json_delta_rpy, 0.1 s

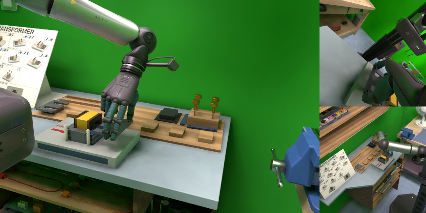R 458 -61 72, 0 12 -99, -100 -5 0, 91, tips 17 1 124, 21 109 123, 3 106 125, -10 40 66, -21 39 60. Base. Camera -103 -341 361, 89 29 -34, 33 -94 6

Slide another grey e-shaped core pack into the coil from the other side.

{"arm": {"position": {"x": 0.1, "y": 2.6, "z": -0.7}, "grip": 0.80}}
